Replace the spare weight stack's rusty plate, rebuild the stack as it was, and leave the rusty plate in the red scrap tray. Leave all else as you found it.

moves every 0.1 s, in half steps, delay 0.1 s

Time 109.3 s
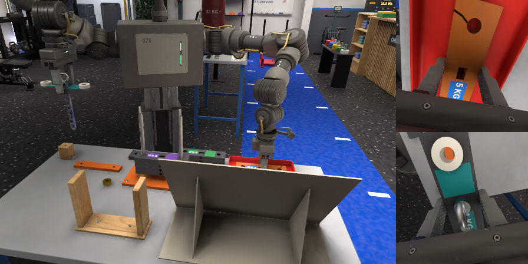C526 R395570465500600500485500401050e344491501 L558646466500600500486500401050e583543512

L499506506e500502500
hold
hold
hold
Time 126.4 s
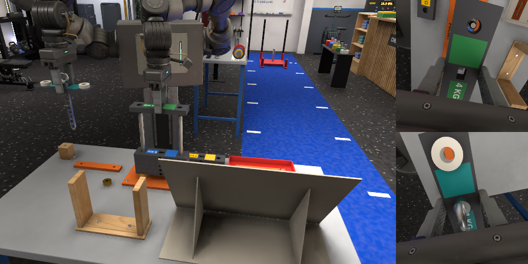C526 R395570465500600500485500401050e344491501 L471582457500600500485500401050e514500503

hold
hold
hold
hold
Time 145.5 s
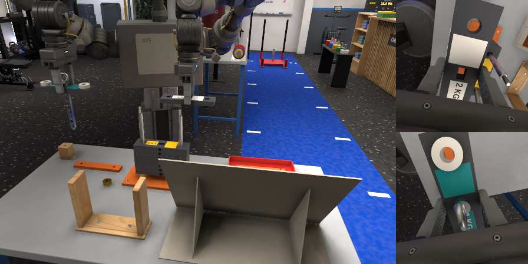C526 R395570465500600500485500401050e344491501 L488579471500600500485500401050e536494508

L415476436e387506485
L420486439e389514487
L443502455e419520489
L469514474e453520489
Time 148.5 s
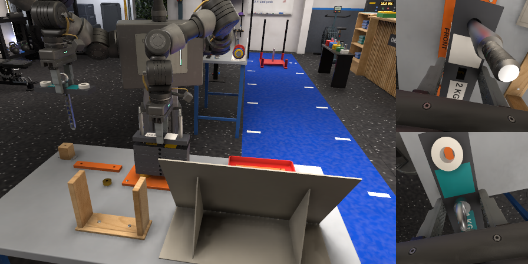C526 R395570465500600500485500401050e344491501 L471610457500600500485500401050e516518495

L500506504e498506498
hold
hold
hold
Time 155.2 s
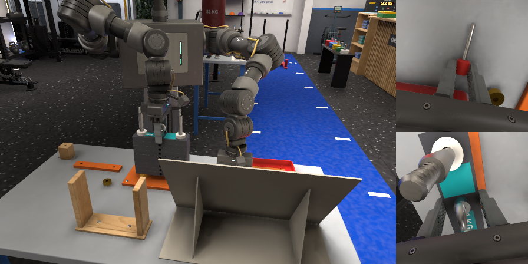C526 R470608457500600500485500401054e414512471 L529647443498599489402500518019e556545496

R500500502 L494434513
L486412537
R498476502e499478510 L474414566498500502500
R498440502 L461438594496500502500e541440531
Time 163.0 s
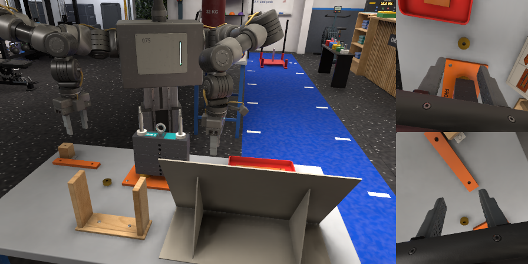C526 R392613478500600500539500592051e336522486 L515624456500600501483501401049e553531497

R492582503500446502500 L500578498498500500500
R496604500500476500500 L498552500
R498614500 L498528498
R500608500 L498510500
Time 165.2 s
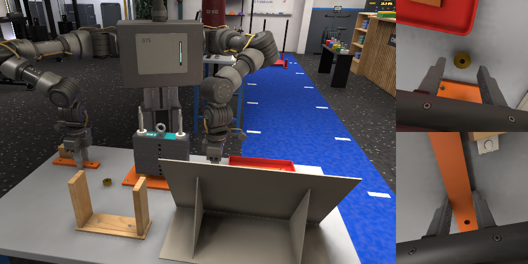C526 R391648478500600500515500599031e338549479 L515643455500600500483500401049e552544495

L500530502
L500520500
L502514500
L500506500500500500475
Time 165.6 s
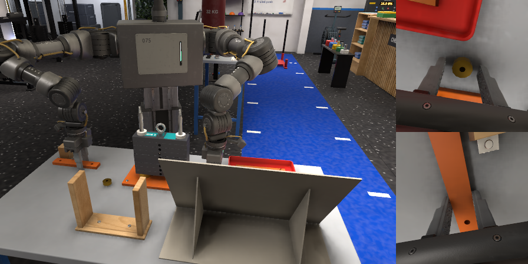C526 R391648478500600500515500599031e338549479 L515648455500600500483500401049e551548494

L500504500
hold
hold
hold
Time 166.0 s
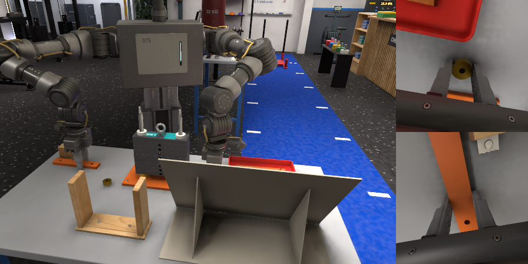C526 R391648478500600500515500599031e338549479 L515648455500600500483500401029e551548494

hold
R500476500 L502476502e502476502
R500448500 L501446508
R502408500 L502416532
R502382502e488420517 L505406565
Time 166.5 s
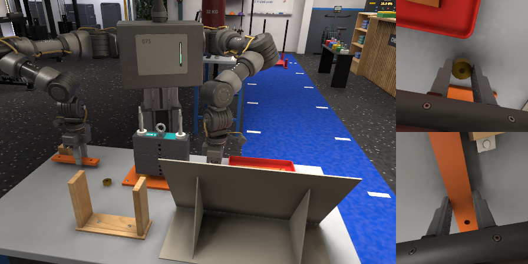C526 R391639478500600500515500599031e337543481 L515639458500600500483500401029e554541496

R502368504e489408523 L511426600
R504364502e495392530 L513454620
R510366499e503394530 L513478618
R521366494e517388530 L509484602
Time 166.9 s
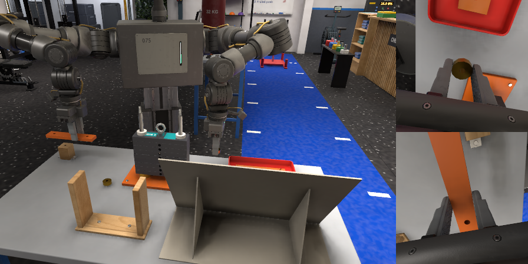C526 R392613478500600500515500599031e335523487 L517628479500600499483499401029e566532503

R540374488e536390522 L506490575
R558382484e555398512 L504494551
R581398477e575416496 L503496525
R600414473e590430484
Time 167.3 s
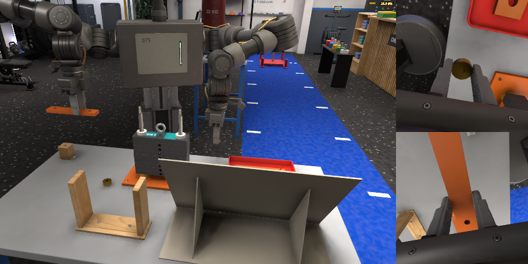C526 R400591476500600500515500599031e341507490 L518626490500600500483500401029e570531505

R614434471e605444476
R622448468e614454471 L500500500
R624460468e618466473
R626462468e621470478 L500500502
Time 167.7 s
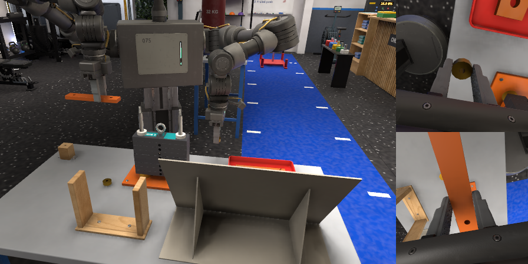C526 R426578469500600500515500599031e367493484 L518626490500600500483500401029e570530505

R626462468e622476486
R624462468e623480494
R626464468e630478507
R624466468e634474521
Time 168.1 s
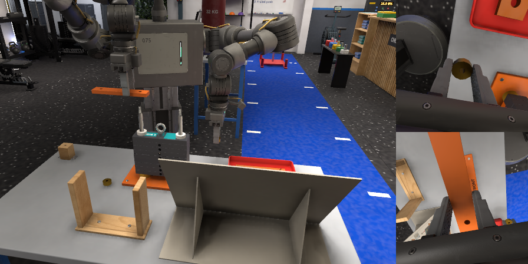C526 R451570463500600501515499599031e393489483 L518627490500600500483500401029e570531505

R622476468e634486523
R616492469498498500500e627508518
R587528478e591530498
R550556486e550540484
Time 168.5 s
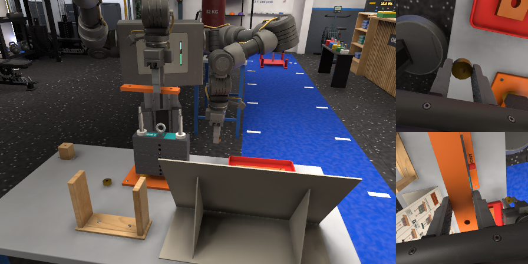C526 R474569457499600500514500599031e418489486 L518627490500600500483500401029e570531505

R517560492e517534478
R500544496
R496520500
hold
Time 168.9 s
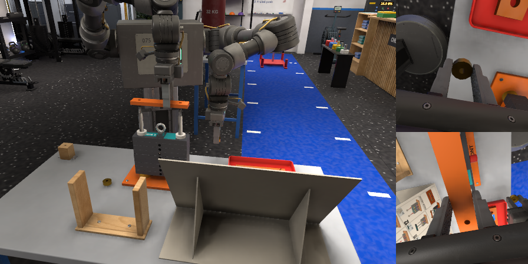C526 R476579456500600500514500599031e420494483 L518627490500600500483500401029e570530505

hold
hold
hold
hold
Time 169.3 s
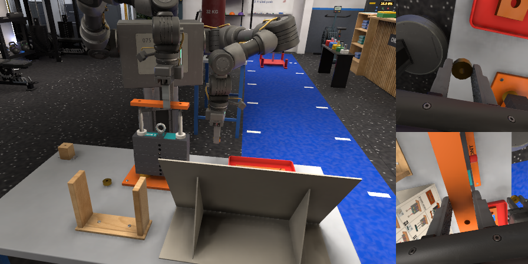C526 R477579456500600500514500599031e420495483 L518627490500600500483500401029e570531505

hold
R498498502
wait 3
R498502502
R498506502
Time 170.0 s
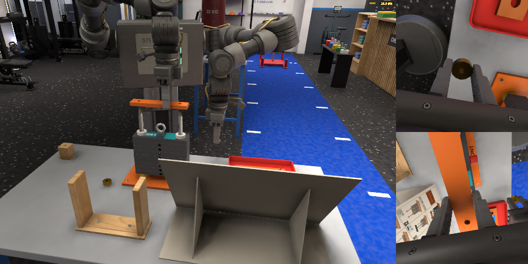C526 R476579456500600500514500599031e420495483 L518627490500600500483500401029e570530505

R500510502
R500510500
R500510500
R498512500
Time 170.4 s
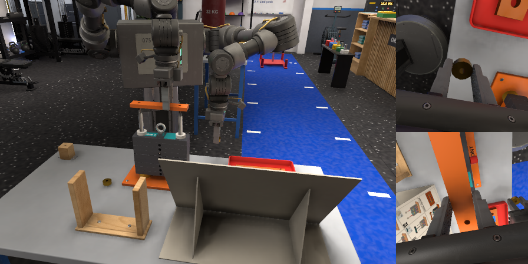C526 R476581456500600500514500599031e419496482 L518627490500600500483500401029e570530505

R498512502
R500510502
R500510500
R500510500
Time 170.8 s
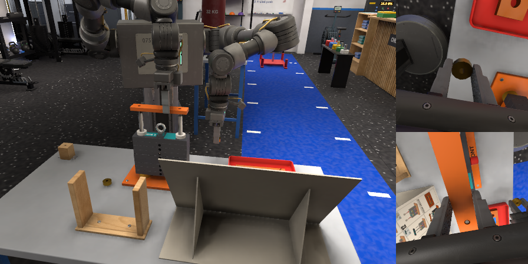C526 R476583456500600500514500599031e419498481 L518627490500600500483500401029e570530505

R500510500
R500510502
R498510502
hold
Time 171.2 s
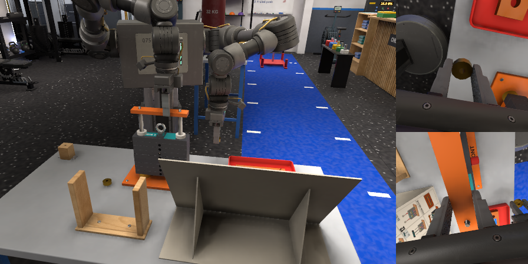C526 R476586456500600500514500599031e419499480 L518627490500600500483500401029e570530505

hold
R500500500500500500515
L498494500
L496464496500496500500
R498492500 L491428491500486500500
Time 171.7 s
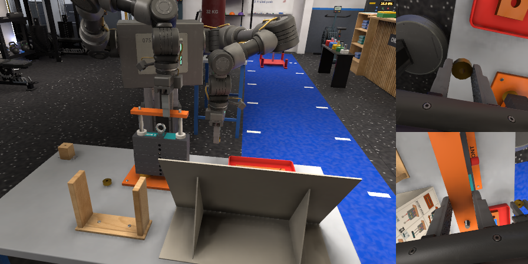C526 R476586456500600500514500599041e419499480 L518626490500600500484500401029e570529506

R498460502 L478402477500466500500
R490426501500504500503 L466394464500446500500e463418508
R460410497500516500500 L450398448500424500500e439412503
R422420491500528500500 L441406439500410500500e426416500
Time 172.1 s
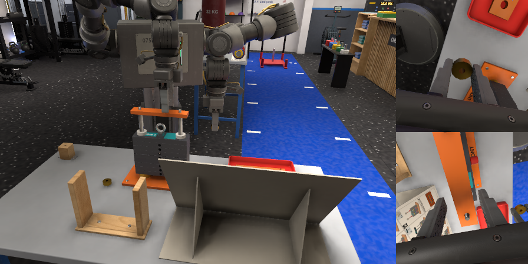C526 R475577456500600500516500599049e417492484 L513607485500600500511500401029e563513507

R389458485500538500500 L435414434500402500500e422438495
R373500482500542498500 L437416432500402500500e418440499
R369532481502544500500 L439418433500402500500e413448500
R375548484502544500500 L439414431500402500500e403446503
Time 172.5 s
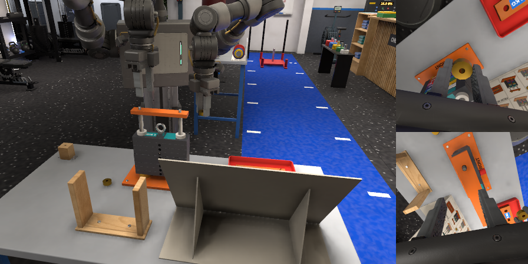C526 R453570453501600500542500591049e394491481 L501589472500600500571500429029e547501507

R387566487500542502500 L439416435500402500500e399462501
R397582488500538502500 L443424437498406500500e397466504
R415602490500530500500 L452464448498422500500e418492497
R435616491500522500500 L466504460498444500500e445514486
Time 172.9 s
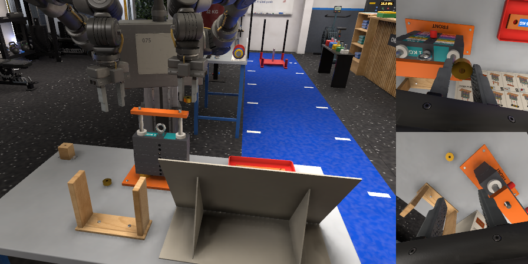C526 R431584450500600500565500576049e375501477 L489573459500600500599500487029e527495507

R458626493500514500500 L484530478500470500500e480528482
R478628496500510500500 L497532492e500522486
R492630499 L504520498500498502500e507512493
R498628502
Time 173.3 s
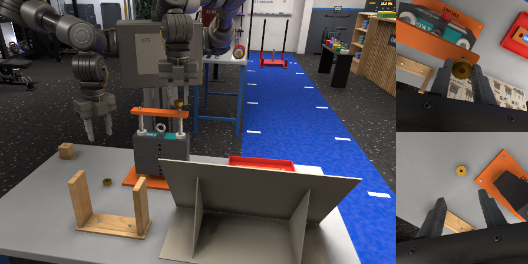C526 R423606449500600501572499569049e371512472 L485578454500600500600500507029e524498504

R498614502
R498594502
R500566500e514540487
R502542500
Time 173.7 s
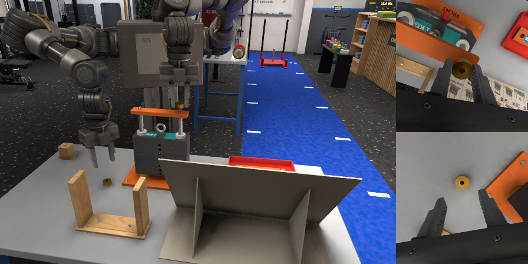C526 R422632449500600501573499569049e373530466 L485579454500600500600500507029e525499504

R502520500 L502500502
hold
R500500500
hold
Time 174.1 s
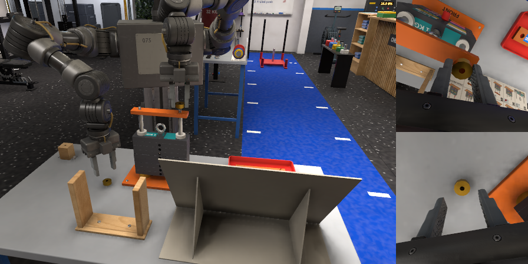C526 R422636449500600500572500569049e374531465 L486579455500600500600500507029e525499504

hold
hold
hold
R504498500 L502498502
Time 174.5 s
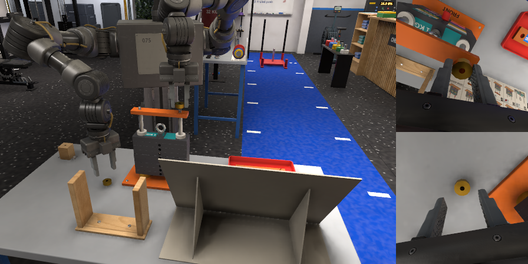C526 R422636449500600500572500569049e374531465 L486579455500600500600500507029e525499504

hold
hold
hold
L500502500
R500500502 L500506498
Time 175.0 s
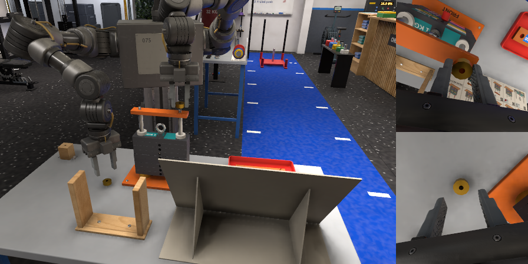C526 R423636449500600500572500569049e374531465 L486579455500600500600500507029e525499504

L500510498
L500512500
L500512500
L502510500
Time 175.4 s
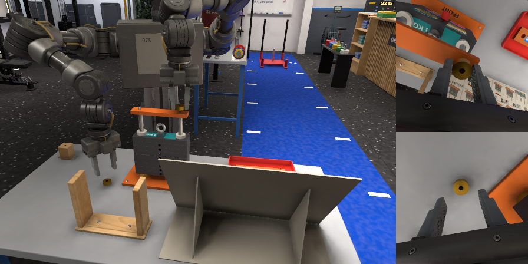C526 R423636449500600500572500569049e374531465 L486581455500600500600500507029e525500503

hold
L502504500
hold
hold
R500524500 L500504500500548500490
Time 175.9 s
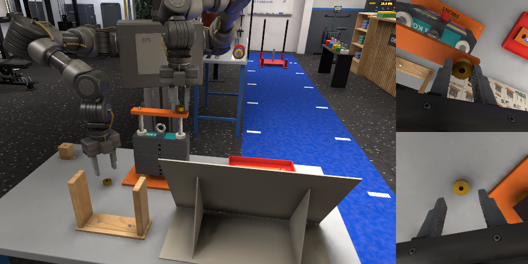C526 R423636449500600500572500569049e374531465 L486581455500600500600500507029e526501503

R500548500e505544493 L500504500500598500500
R498554500e499556492 L500504500500626500500e486474517
R498542500e496546496 L500504500500630500500
R498528500 L500504500498628500500
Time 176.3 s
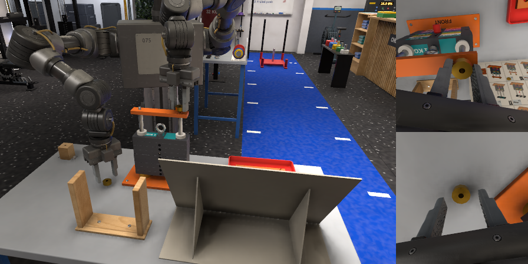C526 R423645449500600500573500569049e374540464 L486581455500600500578500437029e523496505

R500522500 L502504500498630500500
R502514500 L502504500500630500500
R502508500500500502475 L502504500500630498500e487488511
L502504500498630498500e493496505
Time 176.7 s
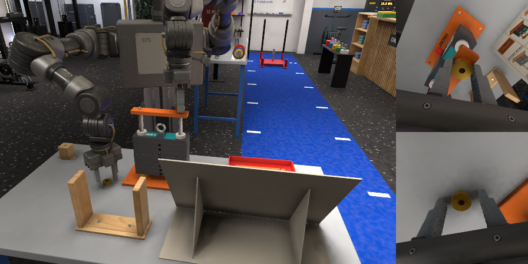C526 R423648450500600500572500569047e375543463 L486581455500600500500500400029e521492508

R500502498 L502504500500630500500e498500502
L502504500500628500500e500500500
L502504500498628500500e500500498
L502504500500628500500e502502498
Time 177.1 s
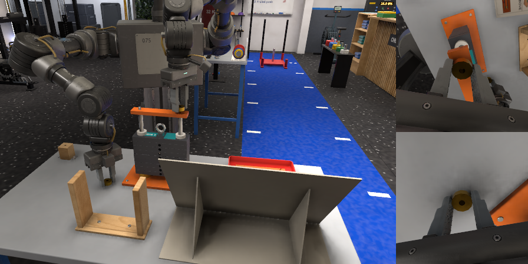C526 R423648449500600500572500569029e375543463 L486581455500600500430500429029e520492508

L502504500500628500500e502502498
L502504500500628500500e500500500
L502504500500628500500e500500500
L502504500500628500500e502502498
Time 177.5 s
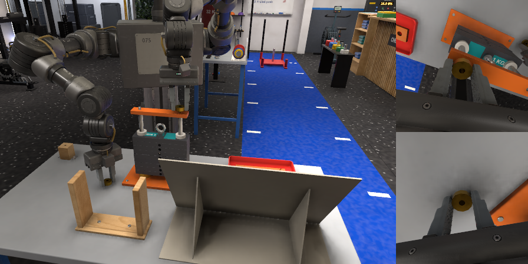C526 R423648449500600500572500569029e375543463 L486581455500600500402500519029e520492508

L502504500500630500500e504504498
L502504500500630500500e502504498
L502504500500628500500e500500500
L502504500500628500500e500500500
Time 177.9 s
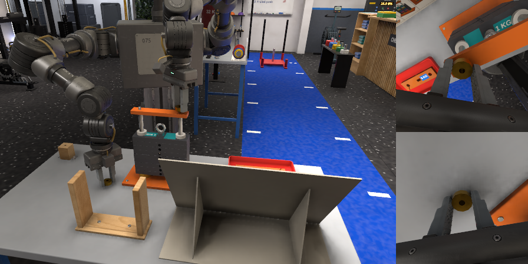C526 R423648449500600500572500569029e375543463 L486582455500600500453500588029e520492508

L502504500500630500500e500502498
L502504500500630500500e502504496
L502504500500630500500e502502496
L500504500500628500500
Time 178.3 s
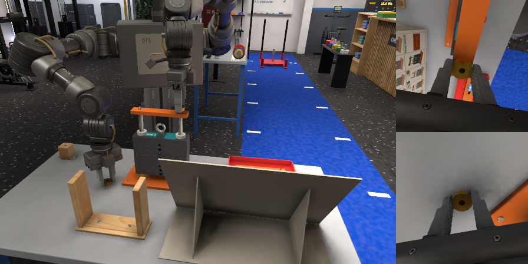C526 R423648449500600500572500569029e375543463 L486582455500600500539500592029e520492508

L500504500500620500500
L500504500500580500500e491494505
L502504500500536500500
hold
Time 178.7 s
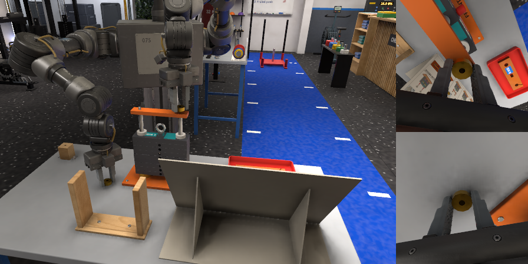C526 R423648449500600500572500569029e375543463 L486582455500600500583500556029e519491509

hold
L500500500
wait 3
R500478500 L502502500500450500510
R500452502500498500500 L502504500500400500508
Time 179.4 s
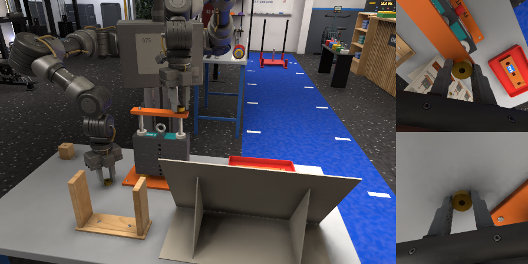C526 R423648449499600500572500569029e375542464 L486582455500600500582500557029e519491509

R502416504500490500500 L502504500500372500500
R501392512500480500500 L500500500500370500500
R500376520500462500500 L500498502500368500500
R498376532500446500500e481408528 L500500502500370500500
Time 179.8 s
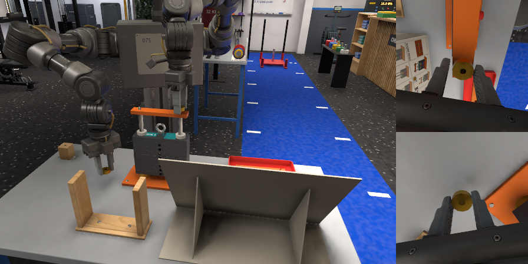C526 R422630451500600499566501576029e371528467 L486582454500600500510500600037e523496505

R499378540502426500500e484404534 L500500502500370500500
R499382548502412500500e486408539 L500500500500370500500
R498388552502404500500e483414542 L500500500500370500500e505512493
R498396554500402500500 L500498500500372500500e500498500
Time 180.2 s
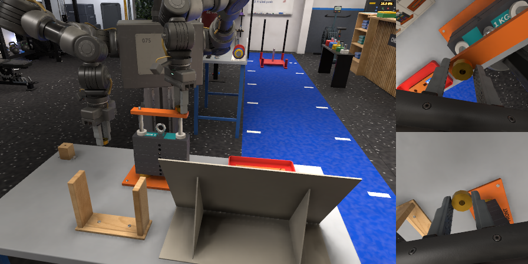C526 R422606459500600500519500598029e367510474 L486582454500600500428500569037e526501503

R498398554500400500500 L500500502500370500500e498496502
R498400554502402502500 L500498502500368500500e500502498
R499410548502414502500 L500500502500370500500e500500500
R501424540502428502500 L500500500500370500500e500500500
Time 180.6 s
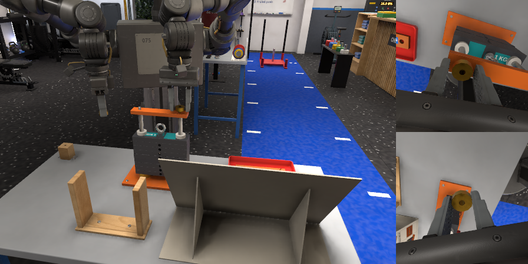C526 R421586469500600499454501589029e364496484 L486582455500600500401500487037e526501503

R503446528502446500500 L502500500500368500500e498496502
R500466518502464500500 L500500500500370500500e500500500
R499484508 L500500500500370500500e500500500
R500492502500494500500 L498500500500370500500e498500500
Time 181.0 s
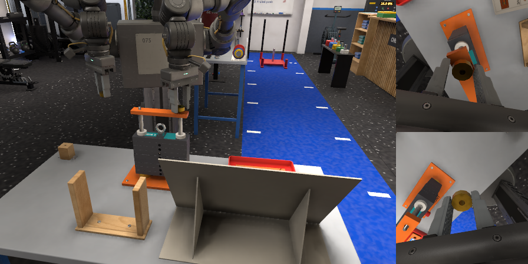C526 R422576475500600500427500569029e362491488 L486582455500600500449500414037e526500503

L500500500500372500500e500502498
L500500500500370500500e500502498
L502500500500370500500e500500500
L500500502500370500500e500500500
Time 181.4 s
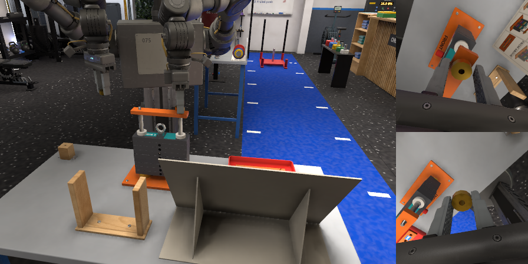C526 R422576475500600500426500568029e362490488 L486582455500600500535500406037e526501503

L500500502500372500500e500502500
R500500500 L500498500500386502483e500496502
L500500500500470500500
L500500500500562500500e490476515
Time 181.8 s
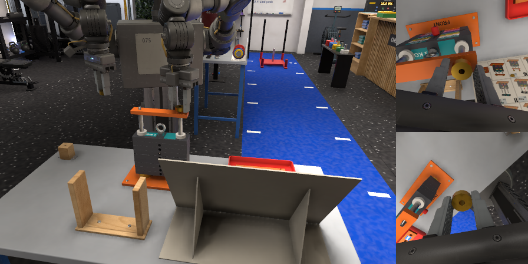C526 R421576474500600500426500568029e362491488 L486582455500600500592500460030e525500503

L502500500500618500500
L502500500500628500500
L502500500500630500500
L502500500500632500500e480472520
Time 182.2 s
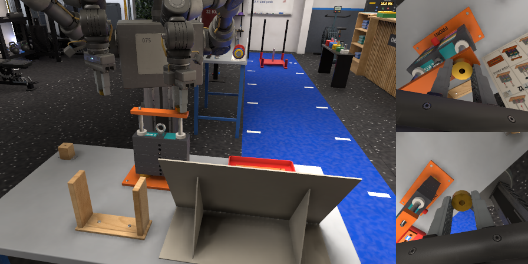C526 R421576475500600500427500568029e362491488 L486582455500600500539500408029e523495506

L502500500500630498500e482480514
L502500500500632498500e491492505
L502500500500630500500
L502500500500630500500e498498502
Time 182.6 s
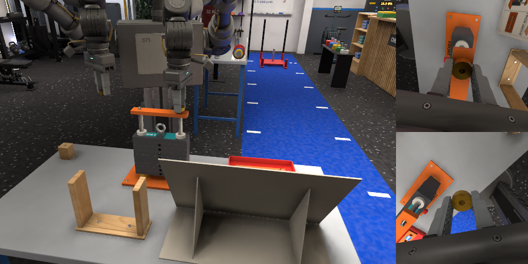C526 R421576475500600500427500568029e362491488 L486582455500600500462500407029e521493508

L502500500500630500500e498502500
L502500498500628500500e500504498
L502500498498632500500e500500500
L502500498498630500500e500502498
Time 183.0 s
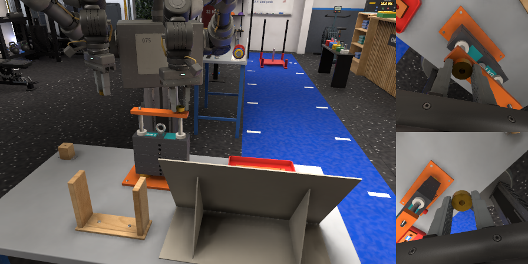C526 R421576475500600500427500568029e362491488 L486582455500600501401500483029e520492508

L502500498500630500500e498500500
L502500498500630500500e498498502
L500500498498630500500e498498502
L500500498500630500500e500500500
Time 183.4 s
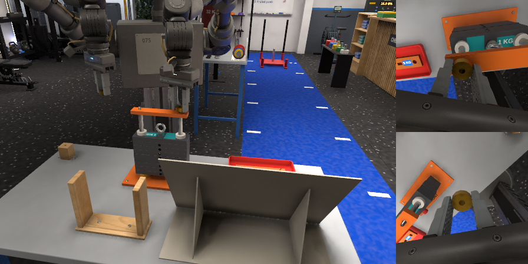C526 R421576475500600500427500568029e362491488 L486582455500600500425500566029e520492508

L500500500500632500500e502500498
L500500500500632500500e502502498
L500500500500628500500e500500502
L500500500500630500500e495494506
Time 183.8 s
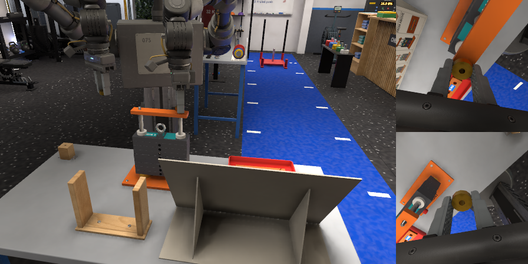C526 R422576474500600500427500568029e362491488 L486582455500600500506500600029e520492508

L500500500500630500500
L500500500500622500500
L500500500500580500500
hold
